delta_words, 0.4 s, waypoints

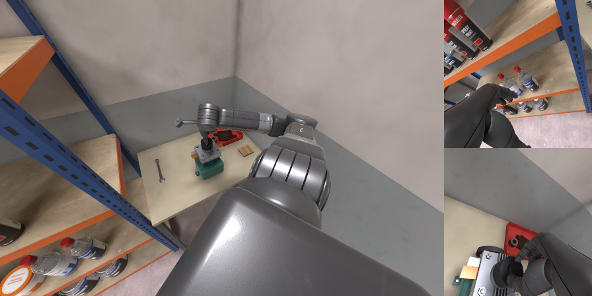R -74 473 491, 0 100 0, -14 0 99, 12, tips 16 29 124, 15 65 126, 7 45 63, -10 43 56, -22 42 51. L -394 575 -69, 0 100 0, 80 0 -60, 96, tips 15 12 123, 21 -106 124, 4 -106 125, -13 -107 122, -28 -104 102. Base. Head -58 47. Camera 717, 0 74 68, 100 0 0

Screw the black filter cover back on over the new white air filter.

R right 1 down 1 ccw 2 open 4t500496500i500502500m500500500r500500500l501499501 L right 0 B500500500 E500500
